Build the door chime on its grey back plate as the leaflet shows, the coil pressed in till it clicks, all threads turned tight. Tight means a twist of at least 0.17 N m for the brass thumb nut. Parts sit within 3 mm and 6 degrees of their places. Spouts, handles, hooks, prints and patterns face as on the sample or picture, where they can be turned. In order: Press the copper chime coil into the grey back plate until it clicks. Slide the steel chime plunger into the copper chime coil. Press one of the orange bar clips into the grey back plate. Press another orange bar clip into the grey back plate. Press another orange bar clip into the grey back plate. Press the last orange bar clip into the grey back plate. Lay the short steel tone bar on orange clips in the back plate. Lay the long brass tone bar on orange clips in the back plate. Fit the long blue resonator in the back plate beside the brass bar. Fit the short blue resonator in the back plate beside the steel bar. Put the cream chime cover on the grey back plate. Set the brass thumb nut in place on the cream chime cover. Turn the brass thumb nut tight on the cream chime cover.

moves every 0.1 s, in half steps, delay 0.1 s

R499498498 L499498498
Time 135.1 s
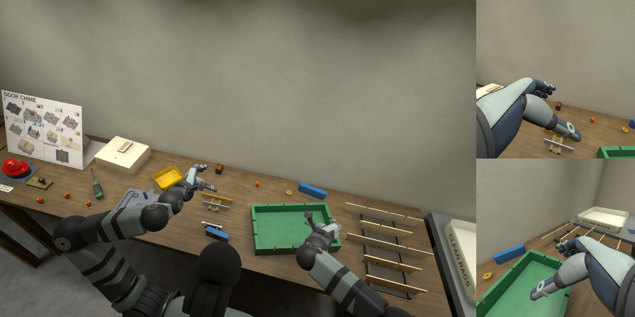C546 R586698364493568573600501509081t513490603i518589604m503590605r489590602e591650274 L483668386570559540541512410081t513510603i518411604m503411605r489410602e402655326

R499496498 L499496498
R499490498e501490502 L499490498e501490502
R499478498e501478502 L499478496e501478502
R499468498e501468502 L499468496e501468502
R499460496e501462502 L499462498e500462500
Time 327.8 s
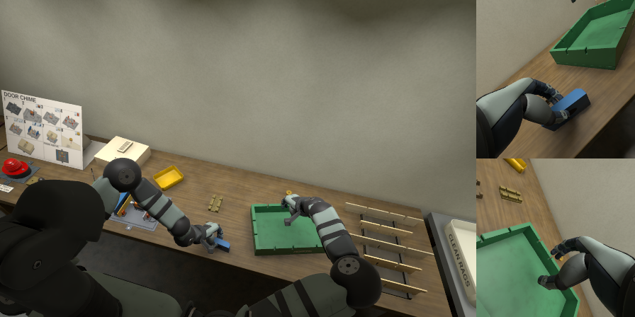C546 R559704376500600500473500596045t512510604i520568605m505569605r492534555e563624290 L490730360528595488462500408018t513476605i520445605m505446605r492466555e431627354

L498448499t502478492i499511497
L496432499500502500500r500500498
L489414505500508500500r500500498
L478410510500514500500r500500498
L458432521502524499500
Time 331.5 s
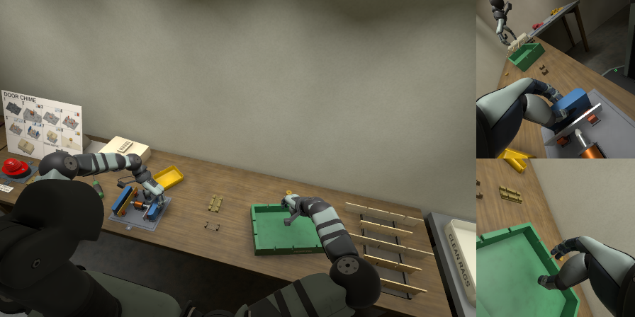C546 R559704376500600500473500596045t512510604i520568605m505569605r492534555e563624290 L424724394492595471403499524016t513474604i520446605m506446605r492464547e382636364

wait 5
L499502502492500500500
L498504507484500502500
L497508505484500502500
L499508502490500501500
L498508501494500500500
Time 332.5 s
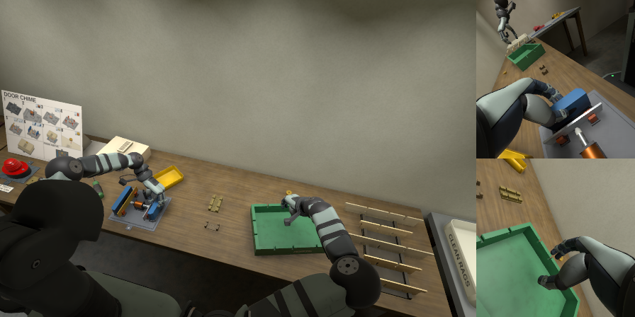C546 R559704376500600500473500596045t512510604i520568605m505569605r492534555e563624290 L424725395491592463403501524016t513474604i520446605m506446605r492464547e383641366

L499506498
L500504500
L501504502502500499500
L499506498508502498500
L498506492514500496500
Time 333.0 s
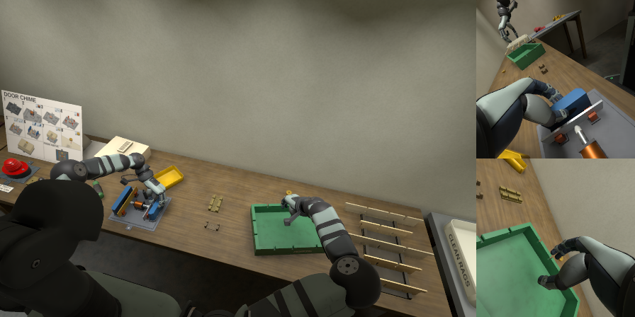C546 R559704376500600500473500596045t512510604i520568605m505569605r492534555e563624290 L424727396491591460403501524016t513474604i520446605m506446605r492464547e384645366

L496506491512500497500
L497508495506500498500
L499506496502500499500
L499506496
hold
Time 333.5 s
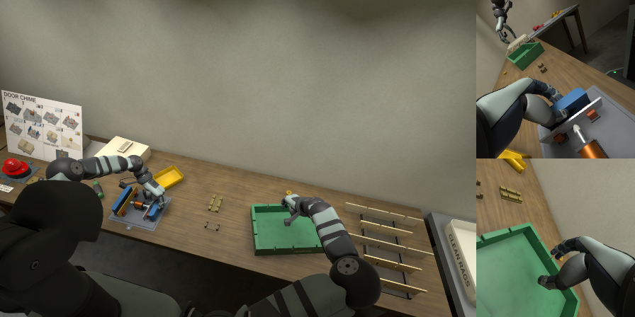C546 R559703376500600500473500596045t512510604i520568605m505569605r492534555e563624290 L424728395493594467403501525016t514475604i520446605m506446605r492464547e383642366

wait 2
L499504496t501489497i499506498m499505498
L501502496t501500500i500501500m500501500
Lt500501500i500499500m500499500
hold
Lt500499500i500498500m500498500
L499500496t500500499i500498500
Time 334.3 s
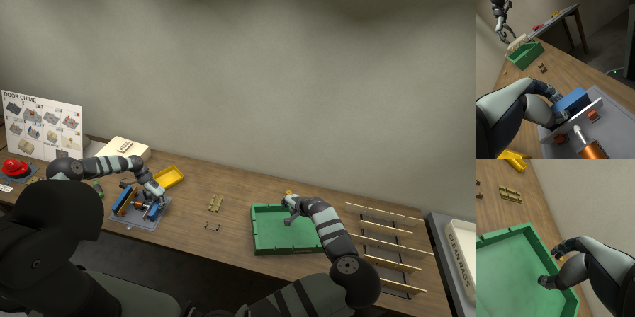C546 R559704376500600500473500596045t512510604i520568605m505569605r492534555e563624290 L424728395493594467403501525020t514477605i520445605m506445605r492464547e383642366

Lt500502500i500496500m500496500
L499498496t500503500i500497500m500498500
L499486498
L498472499t500502500i500499500m500499500
L498450499t499505500i500496500m500495500r500501503
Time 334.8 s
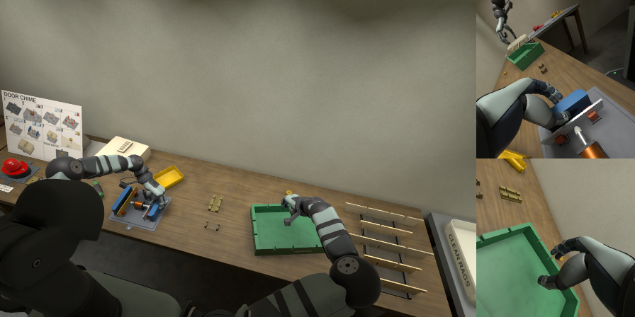C546 R559704376500600500473500596045t512510604i520568605m505569605r492534555e563624290 L424726395493594467403501525026t514480604i521441605m506442605r492464547e383641366

L498434499500498500500t499508500i500493500m500492500r500501504
L496430499502490501500t499510500i499490500m499489500r500500505
L490440503502480501500t499511500i499489500m499489500r500501505
L487462507502472501500t500509500i500491500m499491500r500501504
L484486510502464501500r500501503
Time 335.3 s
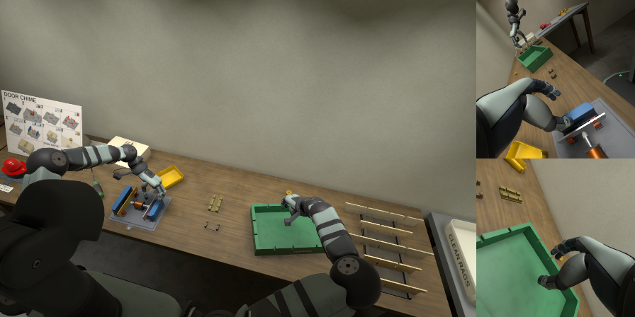C546 R559704376500600500473500596045t512510604i520568605m505569605r492534555e563624290 L423711396495595468401500515049t512491605i520430605m505430605r492465553e378629362

L484498508504462501500e461492485
L484498508505462503500i500499500r500500501e461492483
L484498508505462503500e467492484
L486498508505460503500
L486498508505462503500
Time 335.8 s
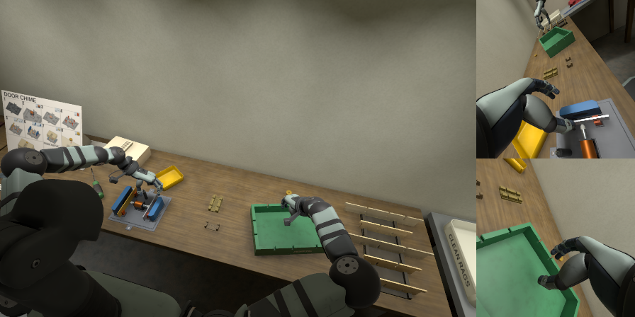C546 R559704376500600500473500596045t512510604i520568605m505569605r492534555e563624290 L420711399504596471402498480057t513495604i520426605m505426605r492466555e368625357

L486496508504462501500
L484498508504462501500
L484498508503462503500
L486498508505462503500
L486498508505462503500
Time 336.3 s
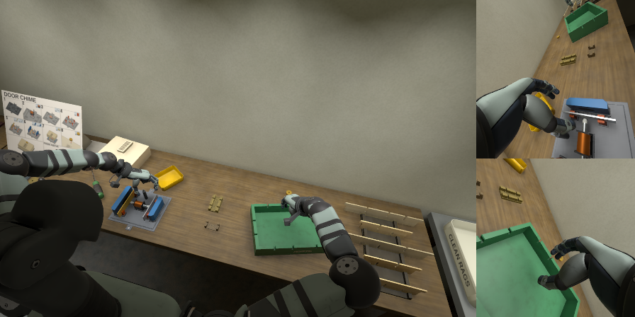C546 R559703376500600500473500596045t512510604i520568605m505569605r492534555e563624290 L416711402511597478417497444057t513495604i520426605m505426605r492466555e360621351

L486498508504460501500
L486498508504460501500
L486498508505462503500
L486498508505464503500
L487498507503462503500
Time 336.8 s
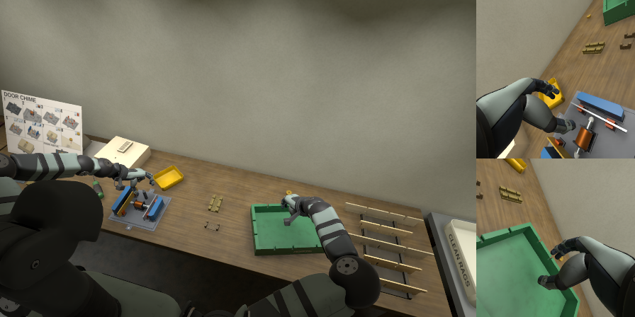C546 R559703376500600500473500596045t512510604i520568605m505569605r492534555e563624290 L413710405515598486439498421057t513495604i520426605m505426605r492466555e357620348

L487498507503462503500
L487496507502462501500
L487496507502462501500e507496502
L487496507501462504500e514492507
L487496507501462504500
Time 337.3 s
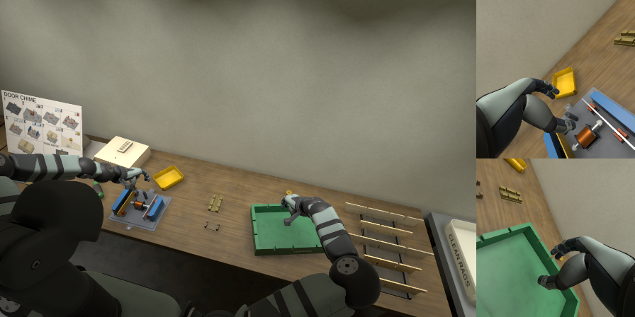C546 R559704376500600500473500596045t512510604i520568605m505569605r492534555e563624290 L410710407516598494471499404057t513495604i520426605m505426605r492466555e357618347

L489494507501462504500
L489494507499462504500
L489494507499462504500
L490494509499462502500
L488494509497462503500
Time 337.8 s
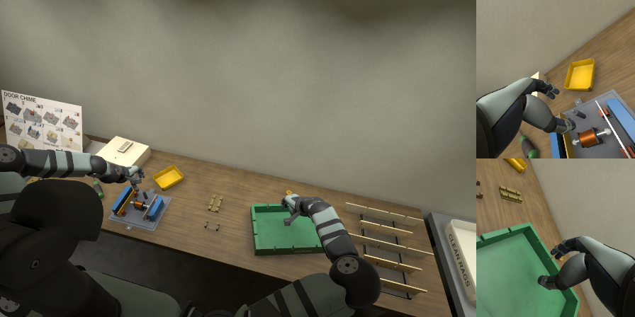C546 R559704376500600500473500596045t512510604i520568605m505569605r492534555e563624290 L407709410513599499505498400057t513495604i520426605m505426605r492466555e364614349

L488494509497460503500
L489494507497462505500
L489494507499462504500
L487494507499462504500
L487494507497462503500
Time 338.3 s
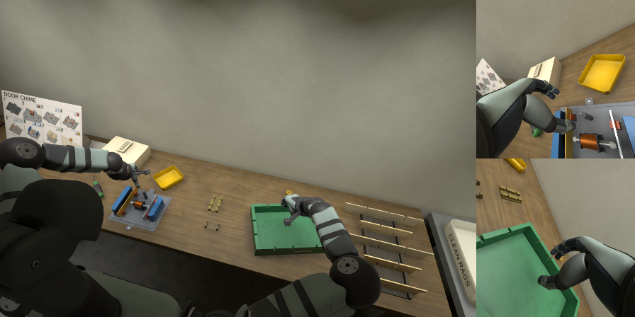C546 R559704376500600500473500596045t512510604i520568605m505569605r492534555e563624290 L403708413509600501541497409057t513495604i520426605m505426605r492466555e375612353

L487496507497462503500
L488496509497462505500
L488494509497462505500
L487494507497462503500
L487494507499462502500
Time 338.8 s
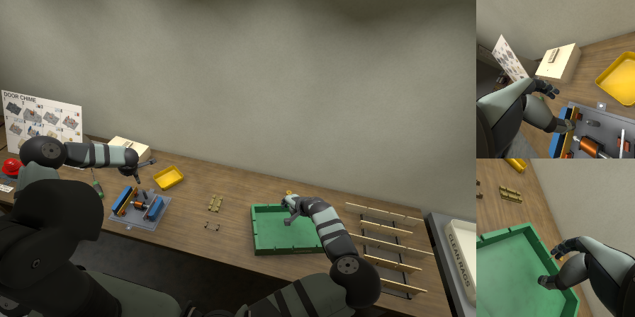C546 R559704376500600500473500596045t512510604i520568605m505569605r492534555e563624290 L400706416505600501570497428057t513495604i520426605m505426605r492466555e387613356

L486494508499462504500
L486496508497462505500
L486496508497462505500
L487496507497468505500
L491496504499474502500
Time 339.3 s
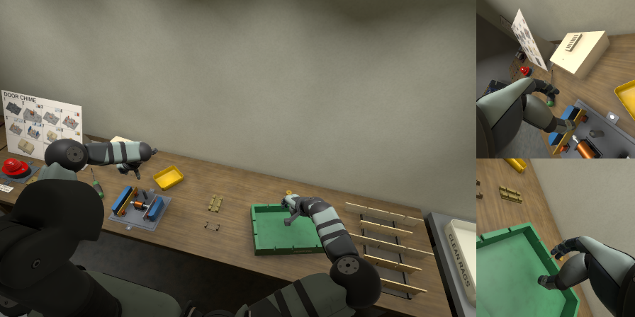C546 R559704376500600500473500596045t512510604i520568605m505569605r492534555e563624290 L397705419501600501590500457057t513495604i520426605m505426605r492466555e397618360

L494496502
L496498499500496500500
hold
hold
hold
hold
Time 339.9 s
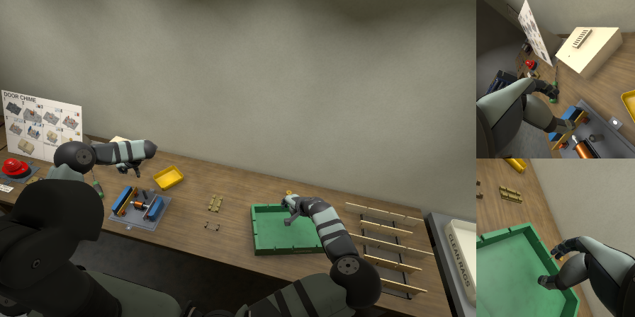C546 R559704376500600500473500596045t512510604i520568605m505569605r492534555e563624290 L396704420500600500594500465057t513495604i520426605m505426605r492466555e400621361

L498500499
L496500499
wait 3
B502501500
B510504500
B520508500
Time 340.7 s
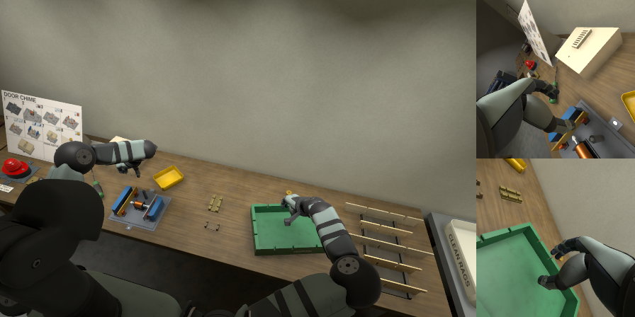C546 R559704376500600500473500596045t512510604i520568605m505569605r492534555e563624290 L396704420500600500594500465057t513495604i520426605m505426605r492466555e400621361

B531511500
B539514500
B544517500
B547518500
B546518500
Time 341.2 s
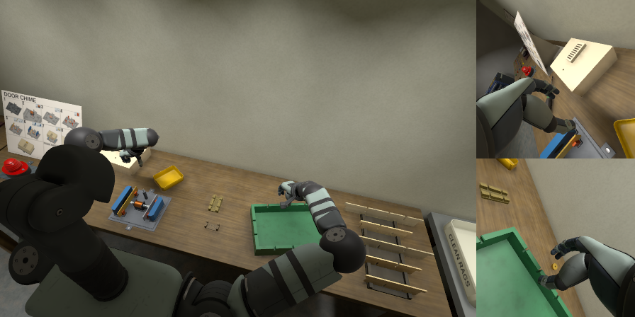C546 R557704395500600500473500596045t512510604i520568605m505569605r492534555e561624308 L394705438500600500594500465057t513495604i520426605m505426605r492466555e399622379

B544516500
B539515500
B532512500
B522509500
B511504500
